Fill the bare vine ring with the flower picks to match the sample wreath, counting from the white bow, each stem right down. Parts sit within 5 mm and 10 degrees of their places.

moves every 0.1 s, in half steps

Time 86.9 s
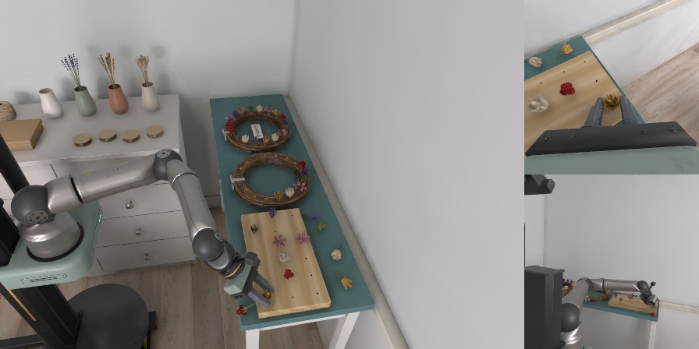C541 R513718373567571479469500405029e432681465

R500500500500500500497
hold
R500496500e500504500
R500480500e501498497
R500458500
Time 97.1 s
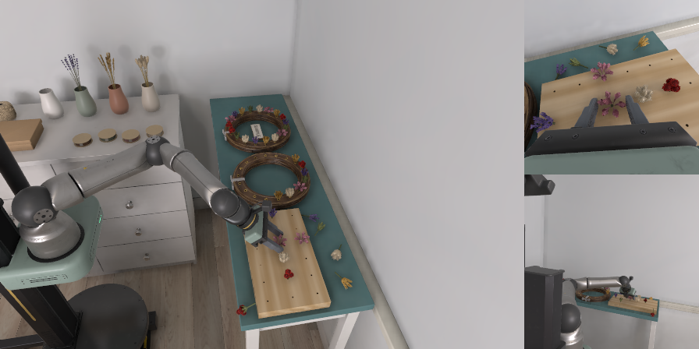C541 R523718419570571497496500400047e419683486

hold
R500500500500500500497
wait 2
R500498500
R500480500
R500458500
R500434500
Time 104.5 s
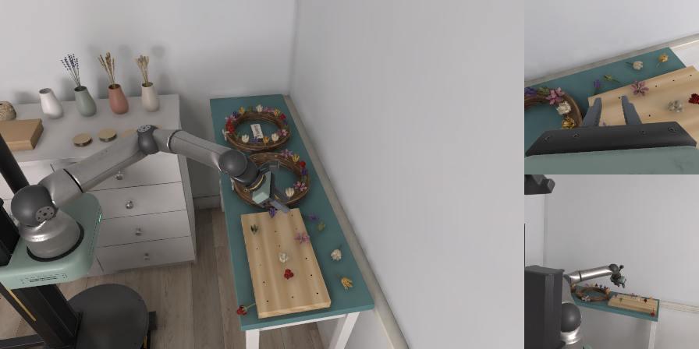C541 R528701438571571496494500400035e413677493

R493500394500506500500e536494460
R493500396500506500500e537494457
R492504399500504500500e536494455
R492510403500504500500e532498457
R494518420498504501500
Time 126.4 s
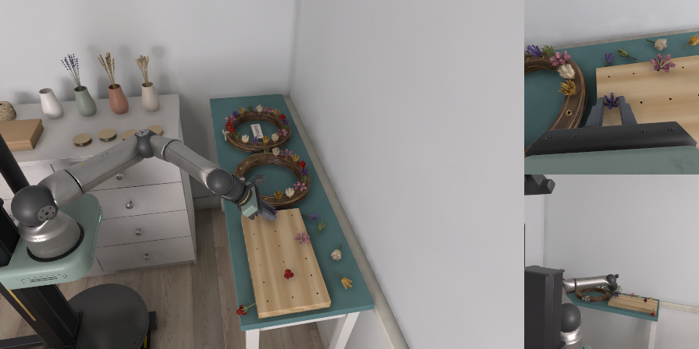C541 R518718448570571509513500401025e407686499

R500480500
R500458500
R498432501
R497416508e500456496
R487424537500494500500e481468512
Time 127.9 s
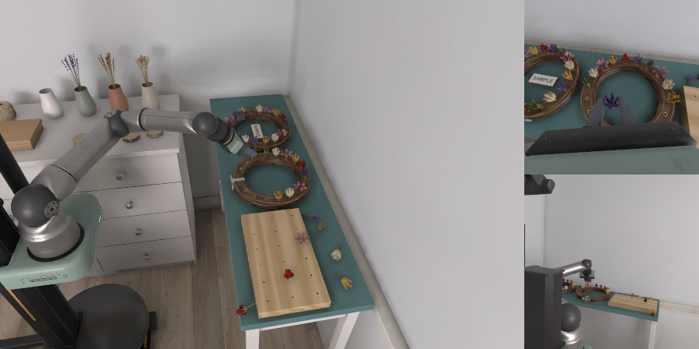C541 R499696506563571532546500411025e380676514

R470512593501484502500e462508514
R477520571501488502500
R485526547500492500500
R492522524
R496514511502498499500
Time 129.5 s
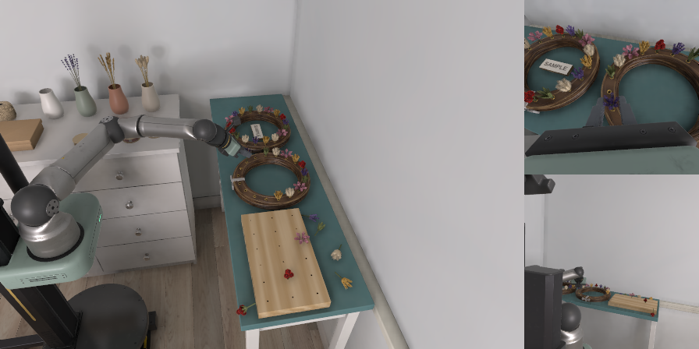C541 R494712520560570538553500415025e372685517

R500528500
R500526500
R500520500
R500512500
hold
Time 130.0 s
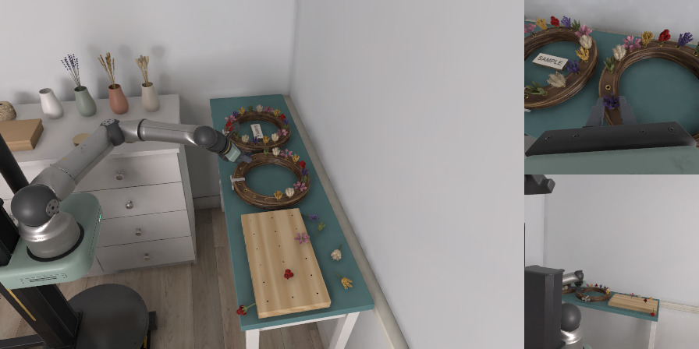C541 R495718520560570538553500415025e372688518

hold
hold
R500500500498500501505
hold
hold
hold
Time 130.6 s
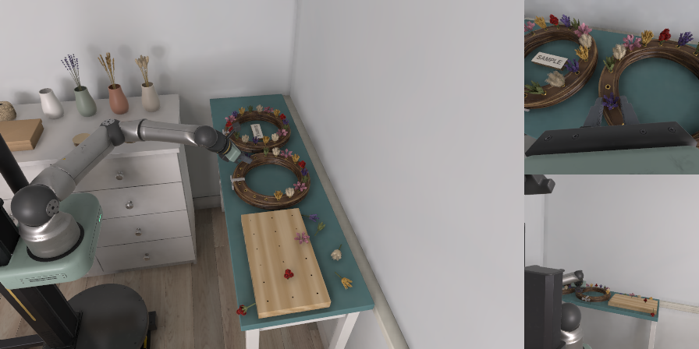C541 R495718520560571537553500415030e372688518

R500488500
R500472500
R501452497e504476498
R504432489500502500500e509466496
R516432465500506500525e521468492
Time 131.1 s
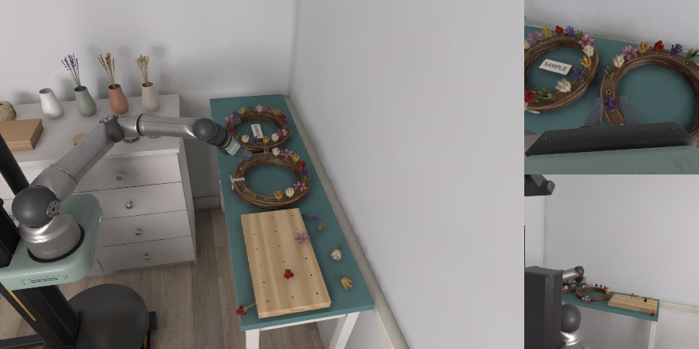C541 R495708519560571537553500415030e373683517

R532454433500510500500
R542480414500514500500
R543492407500516500500e550492480
R543496405500516500500e549496478
R543500405500516500500e550496475
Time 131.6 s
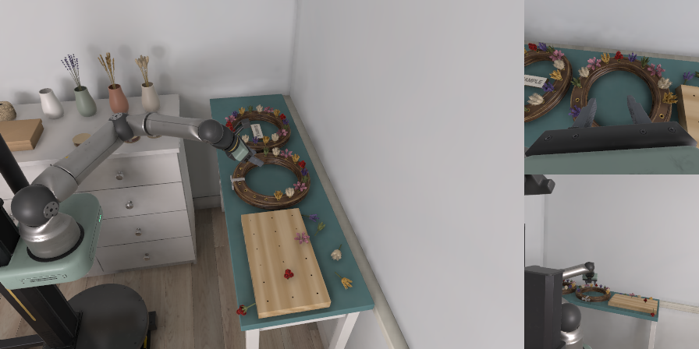C541 R505701496564571529541500409055e385678512

R543500407500516500500e554502473
R545500406500516500500
R544502405500516500500
R543500405500516500500e555496462
R543498405499518498500e556500459
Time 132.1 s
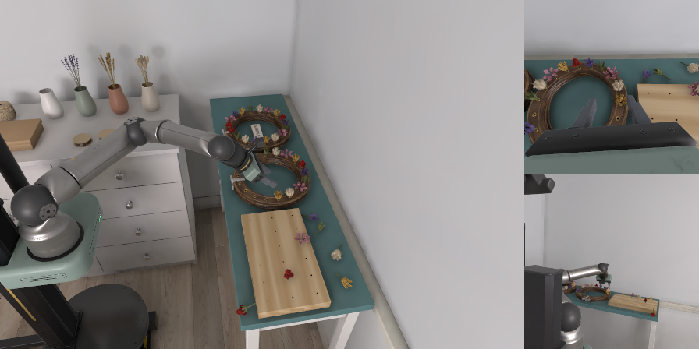C541 R517701473567571520528500404055e401677503

R545498406499518498500e555502457
R543498407500516500500e555498453
R543500407500516500500e552502452
R543500407500516500500
R543502405499516498500
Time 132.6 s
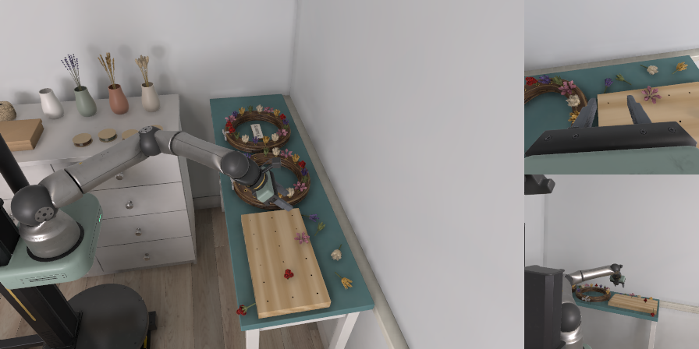C541 R529701446570571509512500401055e416677489

R542506408499516498500
R539510416500514500500e543508443
R531516431500512500500e533514455
R520524454500508500500e518516473
R511524477499504498500
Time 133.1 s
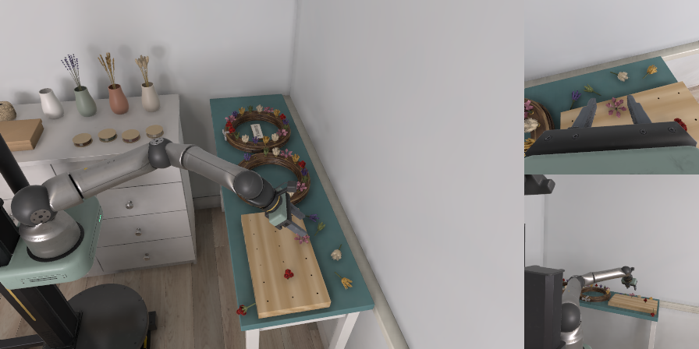C541 R539705423570571499499500400055e426678476

R506518490
R501508497
hold
hold
hold
hold
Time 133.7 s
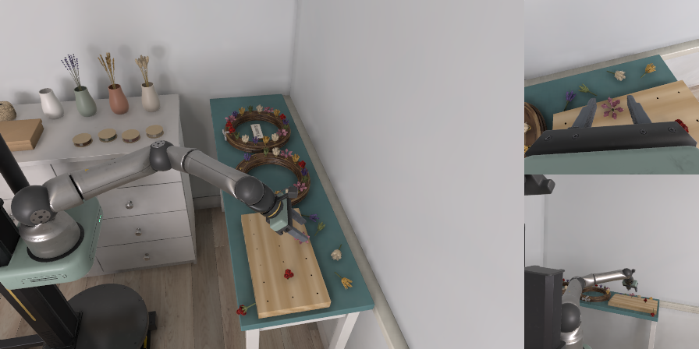C541 R540707422571571498498499400055e427680476

R500518500
R498536501
R498544501
R500540500
R501528502
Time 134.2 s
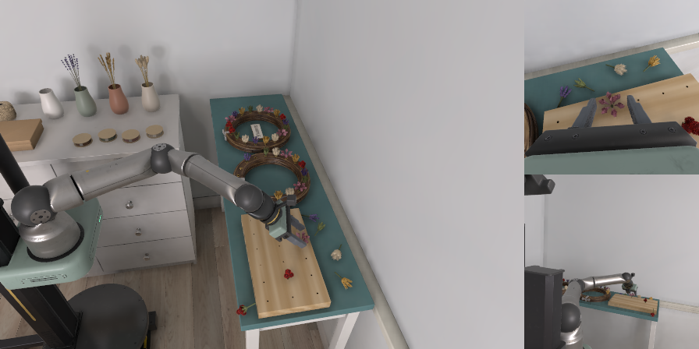C541 R540716422571571499498500400055e426684477

R500516500
hold
R500502500
R500500500500500500497
hold
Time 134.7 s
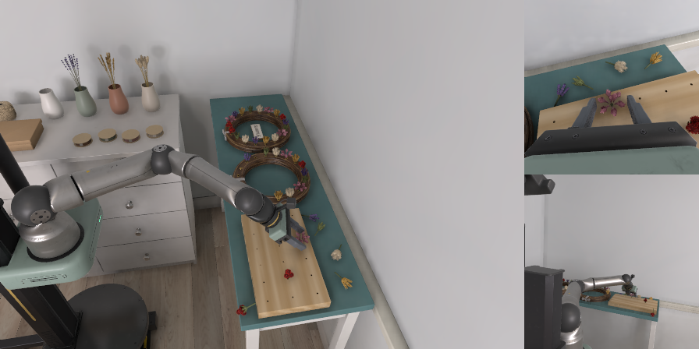C541 R540718422571571498498499400053e426685477

R500500500500500500497
hold
R500500500500500500497
hold
R500500500500500500497
hold
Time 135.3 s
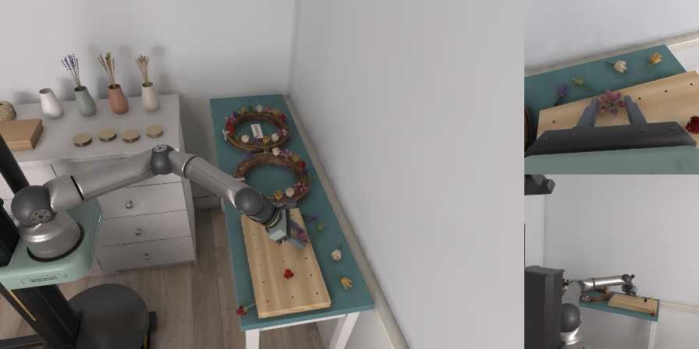C541 R540718422571571498498499400046e426685477

R500496500
R500480500e503496496
R500458500e501484497
R498430501e504468494
R495414507
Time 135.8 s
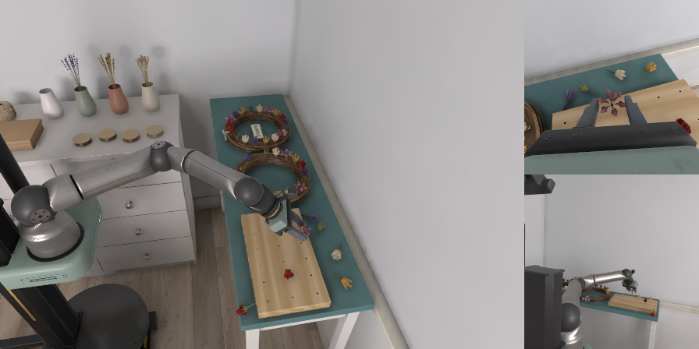C541 R540708422571571498498500400046e426681476

R479428535500494500500
R462446568502488499500
R452470588501484502500
R448488593501484502500e447498564
R445498596500484500500e446504562
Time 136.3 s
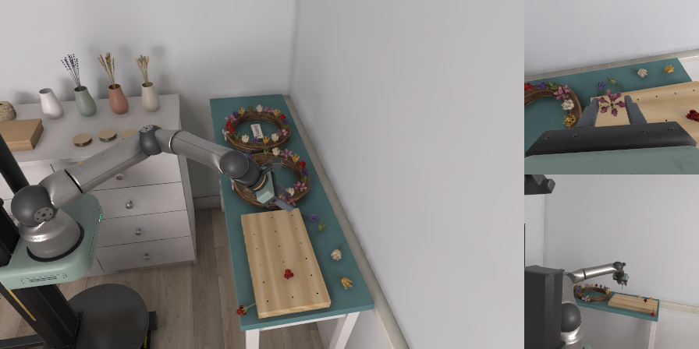C541 R528696443570571508511500401046e416674488

R446500598500482500500e439502561
R446500598500482500500e442500553
R445500596500482500500e440500550
R445502596500482500500e435504550
R445500596498482501500e435504545
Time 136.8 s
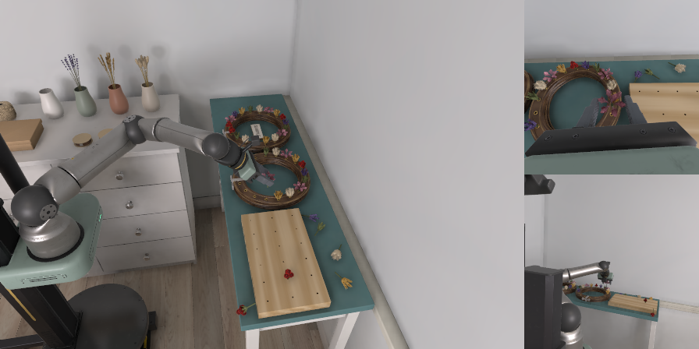C541 R512696470569570520528500404046e399674504

R445502596499482503500e436500538
R445502596501484502500e435504536
R445500596500484500500e435502532
R445502596500482500500e438506528
R448506593501482502500
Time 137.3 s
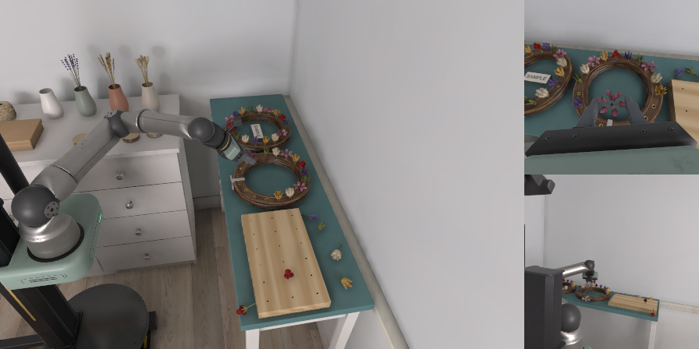C541 R497696497564571531543500410046e380676514

R452510584500484500500
R461520566500488500500
R474526546501492502500e468520511
R487524524
R495516509500498500500
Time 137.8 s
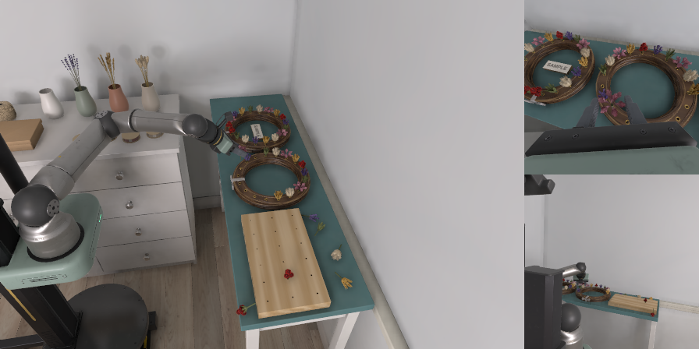C541 R489702511561571536551500414046e370679518

R500508500
hold
hold
hold
R500510500
R500522500
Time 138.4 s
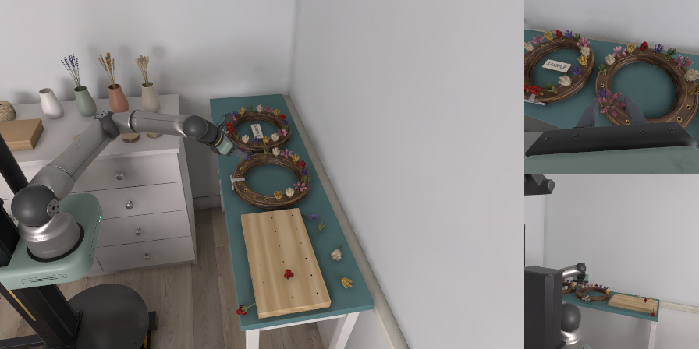C541 R489703511561571536551500414046e369680518

R500530500
R500534500
R500532500
R500530500
R500530500e496522502
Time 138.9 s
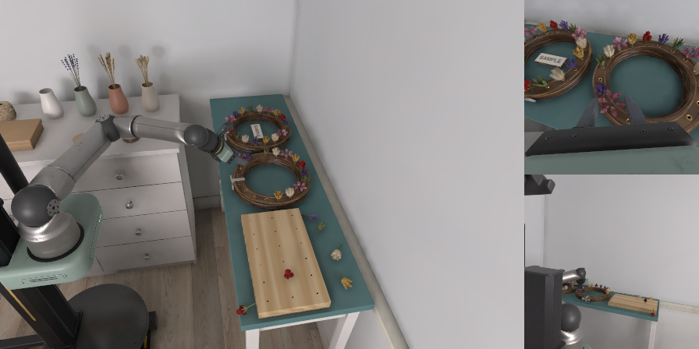C541 R489712511561571536551500414046e369684518

R498528501e499522503
R498524501e498514501
R500520500
R500512500
hold
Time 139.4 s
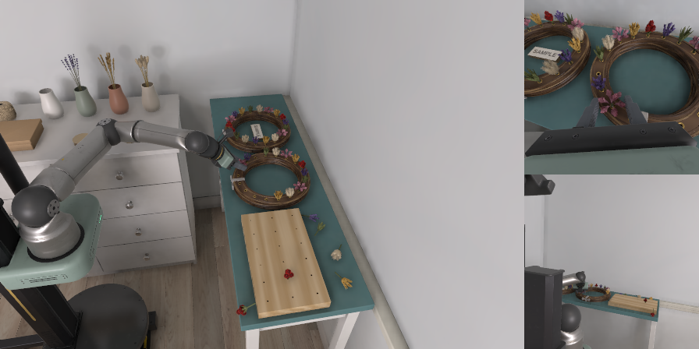C541 R489718511561571536551500414046e368688519

hold
R502500499500500500505
hold
R500500500
hold
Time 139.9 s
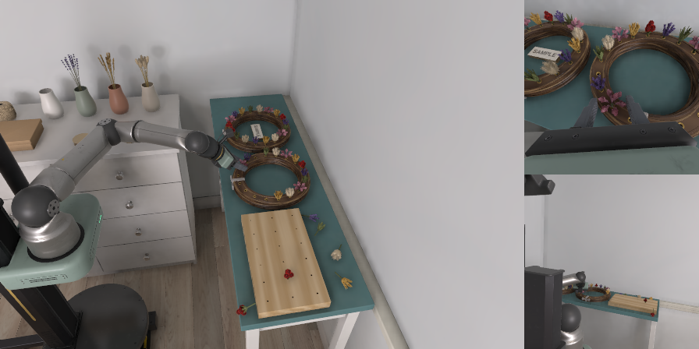C541 R489718511561571536551500414051e368688518

R500490500
R500470500
R502448495e506474499
R505430484500502500500e513468496
R514436460500508500497
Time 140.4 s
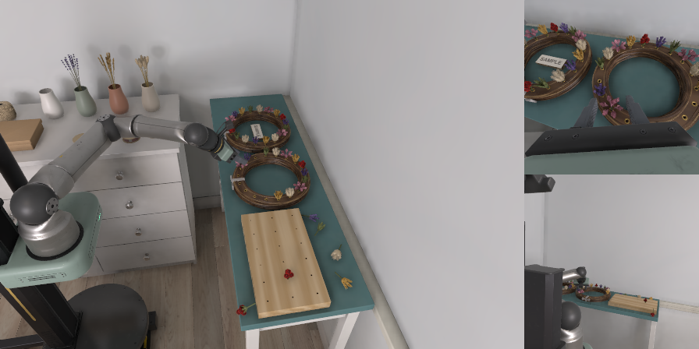C541 R490707509561571536550500414051e370683518

R524458426500514500500
R533476404500516500497
R535492398500518500500e553492481
R532498397500518500497e551502481
R532500397500518500500e554500478
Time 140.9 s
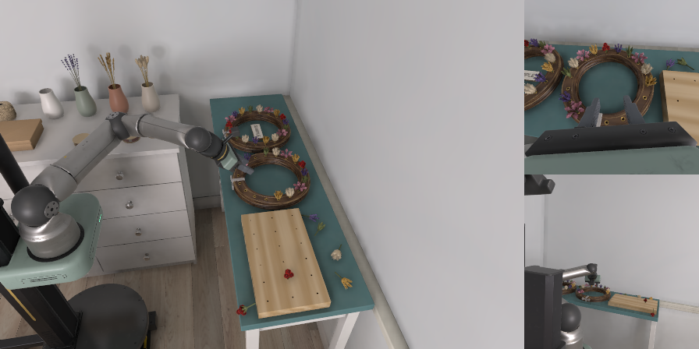C541 R498701484566571526537500407042e382678513

R534500396500518500497e556492473
R535500398500518500500e557496470
R533500399500518500500e557500467
R532500397500518500500e559494462
R534500396500518500500e558498460
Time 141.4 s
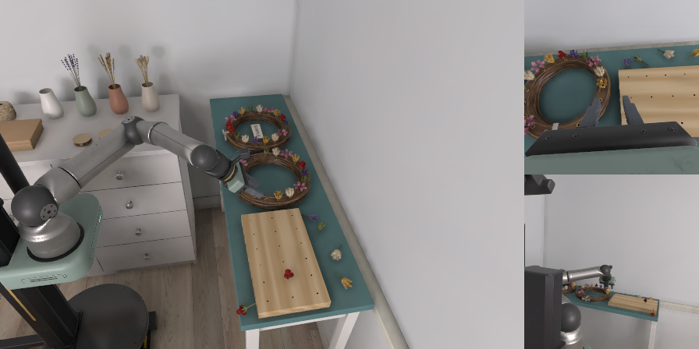C541 R506701458569571516522501402039e399676504

R534500396499518498500
R533500399497518499500
R532500397500518500500e554496451
R534500396500518500500e556500446
R534500396500518500500e554502442
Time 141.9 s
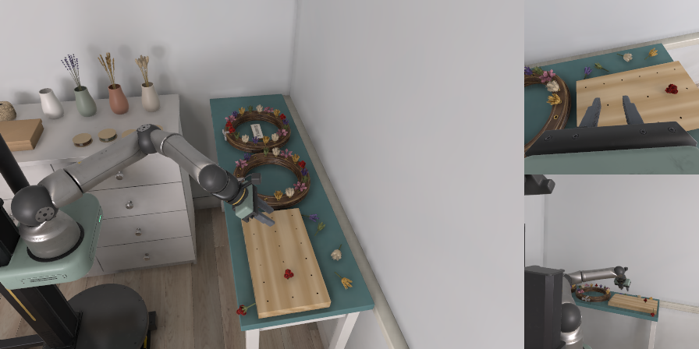C541 R516701426571571502503500400039e415676491

R532500397500518500500e550498439
R532500397500518500500e546498439
R532502402499518498500e545506438
R530510407499516498500e540512440
R525518423500514500500
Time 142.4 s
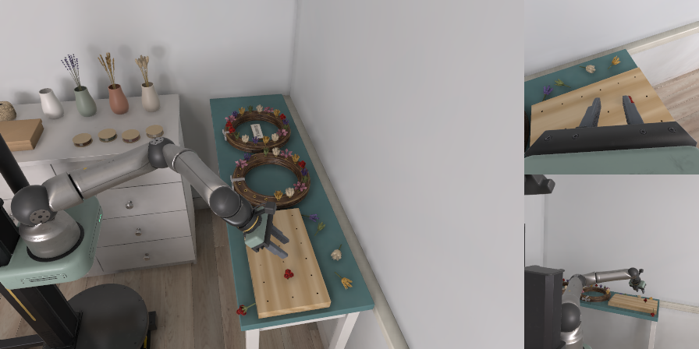C541 R525702398570571490486500401039e428676473

R517524445500510500500
R509522469499506498500
R503516487
R501510497
R500506500
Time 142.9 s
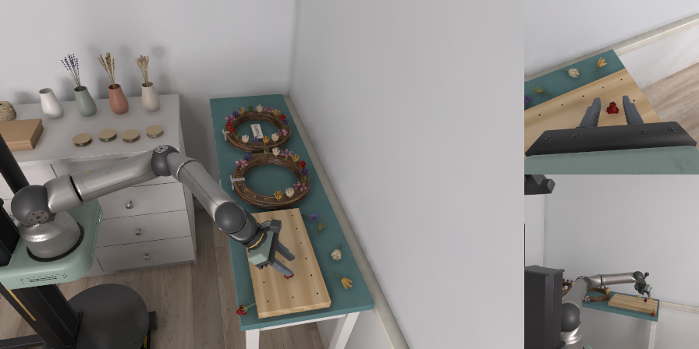C541 R528707390570571486481500402039e431679468

hold
hold
hold
R499518498
R499536498
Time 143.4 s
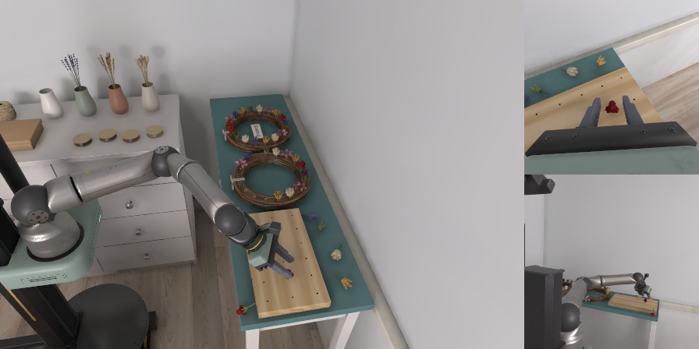C541 R528709390570570486481500402039e431680468

R500542500
R499538503e501526502
R500530500
R500516500
R500506500
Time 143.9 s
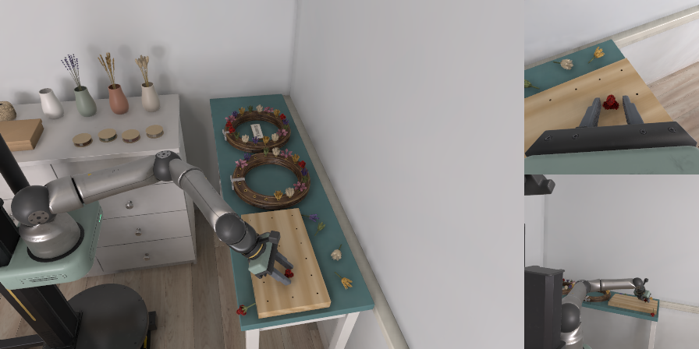C541 R528718390570570486481500402039e431685469

hold
hold
R499500498500500500497
hold
R500500500500500500497
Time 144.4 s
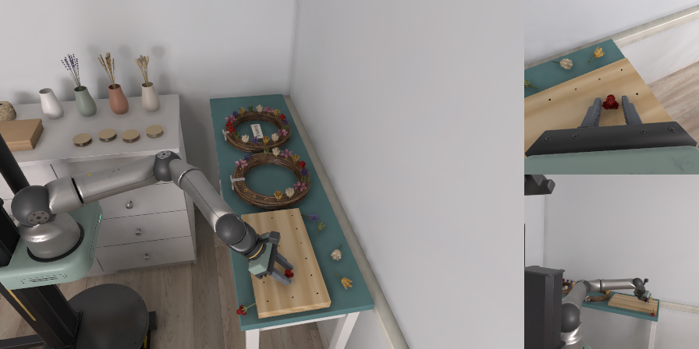C541 R528718390570570486481500402033e431685469

hold
R500500500500500500497
R500500500
R500500500500500500497
hold
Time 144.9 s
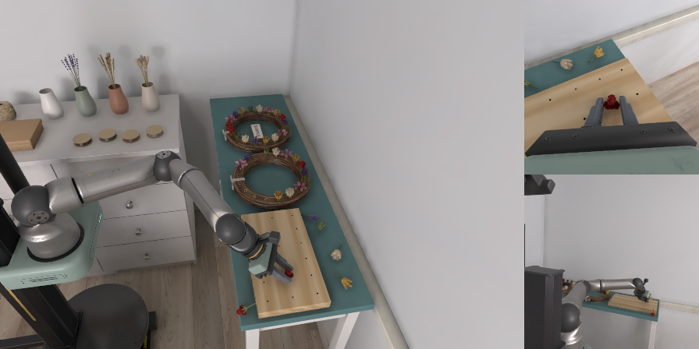C541 R528718390570570486481500402029e431685469

R500500500500500500497
hold
R500496500
R500482500
R500462500
R500438500
R498420505e498458496
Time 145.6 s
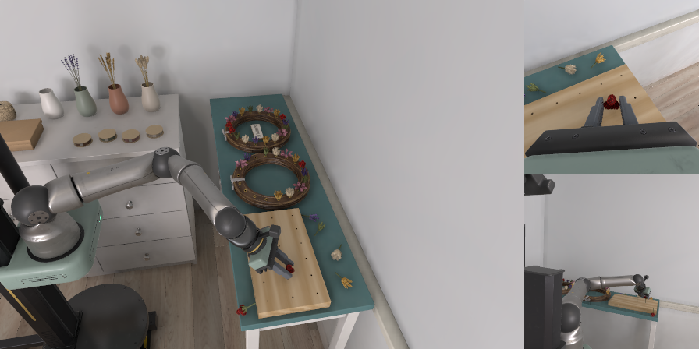C541 R528710390570570486481500402028e431680468

R488424530501490502500e488460512
R478440560501480502500e477464531
R470464584500474500500e471478545
R465486597500470500500e463486556
R465496600500470500500e462490554
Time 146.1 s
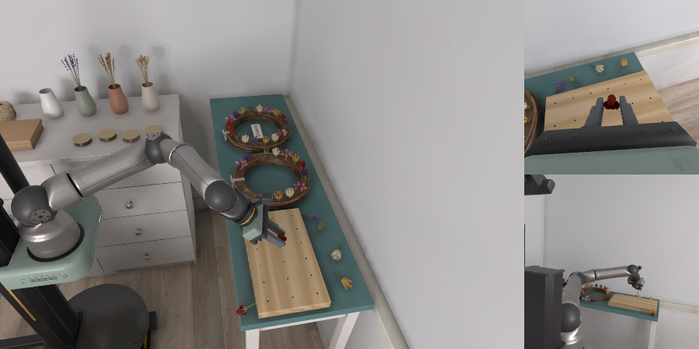C541 R521696408571571500500500400028e424672477

R465500600500468500500e462490550
R464500603500468500500e461494548
R463500601501468502500e460496546
R463502601501468502500e460494542
R465500600500468500500e460494540
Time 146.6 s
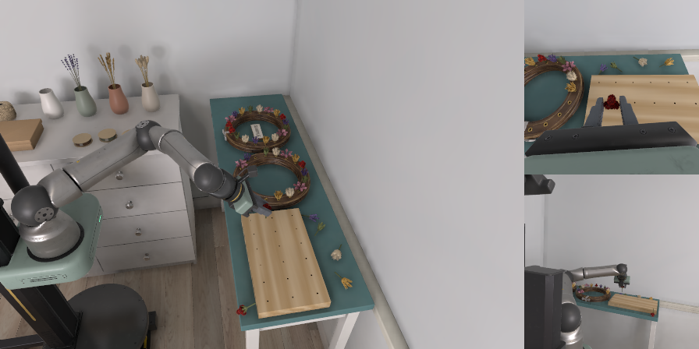C541 R511696436568571521530500404028e413670491

R463500601500468500500e459494538
R463500601501468502500e458494536
R463502601501468502500e459498534
R465500600500468500500e458496532
R464500598500468500500e459496529
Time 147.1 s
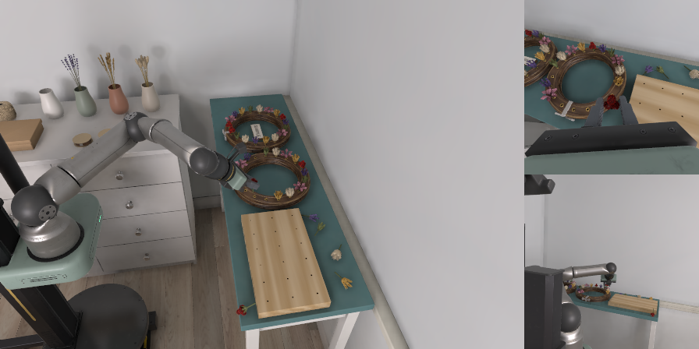C541 R501696464558571540557499418028e401669501

R462500599501468502500e460496527
R463502601501470502500e461496524
R464502598500470500500e462500523
R466508590500470500500e466506521
R470514579500474500500e474506515
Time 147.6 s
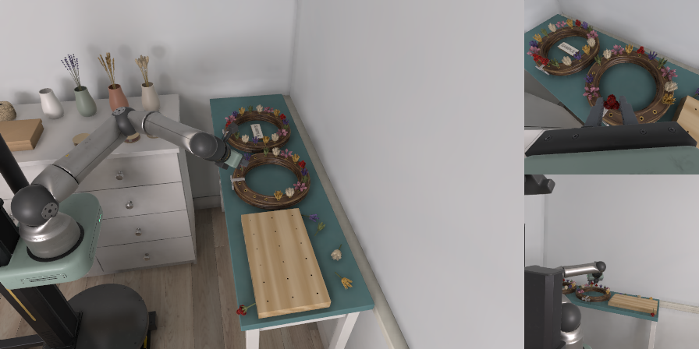C541 R490697491544571555579499438028e390669508

R478522555503482501500e481510512
R486524534503488501500
R495520518500494500500
R499512507
R500506500
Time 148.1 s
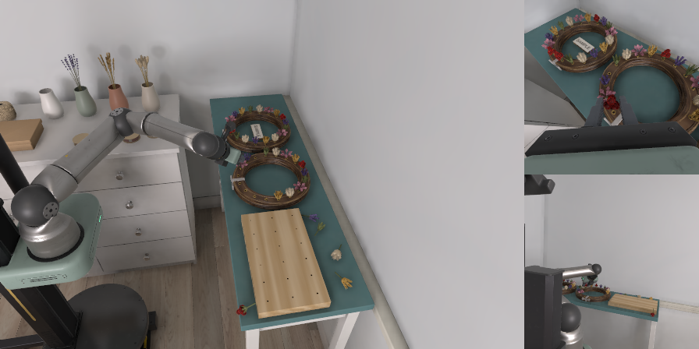C541 R487702501538571560585500447028e387672510

R499504498
hold
hold
hold
R500510500
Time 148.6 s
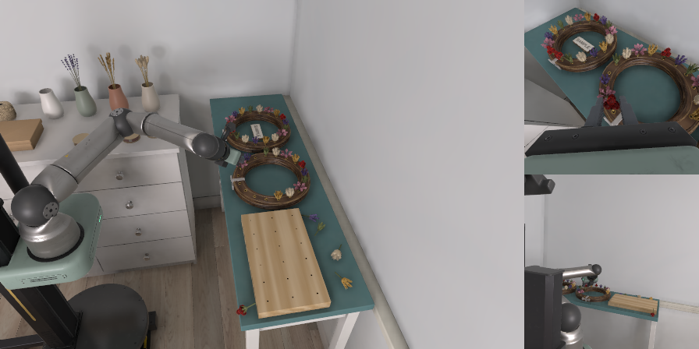C541 R487703500538571560584500446028e387672511

R500522500
R500530500
R500532500
R500532500
R500530500
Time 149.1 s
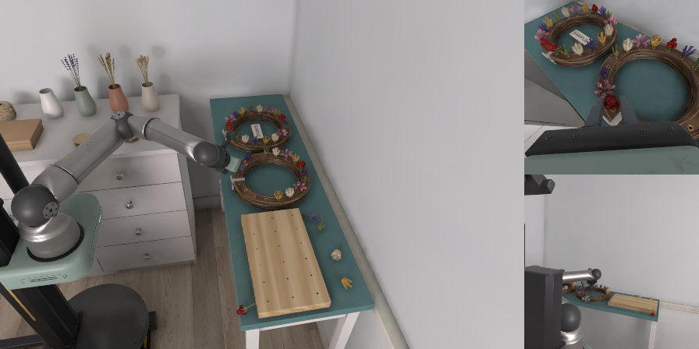C541 R487711500538571560584500446028e387675511

R500528500
R500528500e503520501
R500526500e501520502
R500520500
R500510500
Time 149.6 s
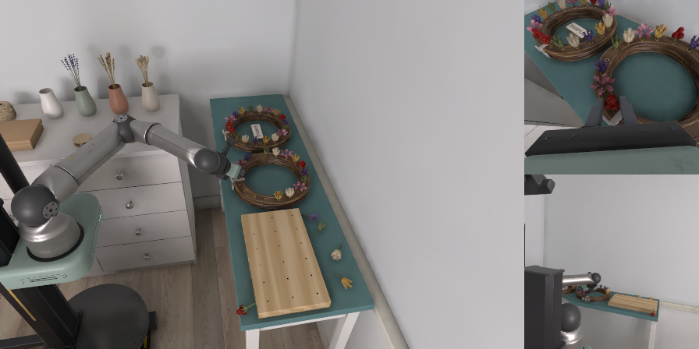C541 R487718501538571560584500447028e387680512

R500504500
hold
hold
R500500500500500500505
hold
R500496500
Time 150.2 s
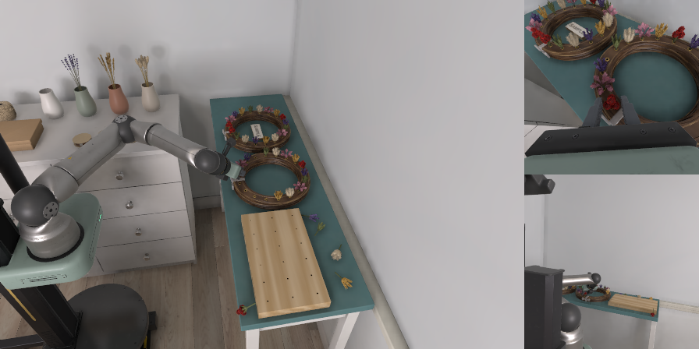C541 R487718501538571560584500446033e387680512

R500482500
R499462498
R500440491500502500500
R501428479498504501513e505468493
R502442445496510504500
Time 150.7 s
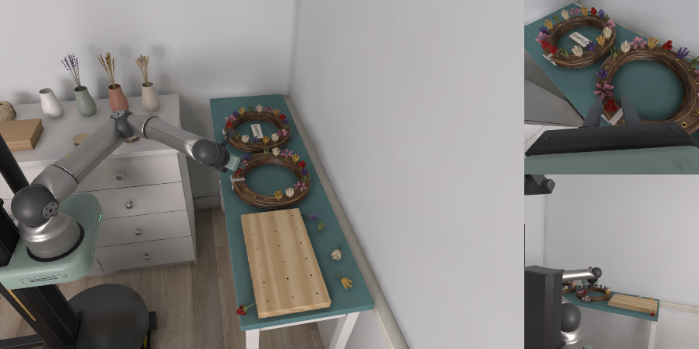C541 R487706498539571559584500445044e387673511

R502464414494514505500
R504484400494518505500e528472480
R505494397492518506500e530462474
R504500395492518506500e535474472
R503500394492518506500e541492471
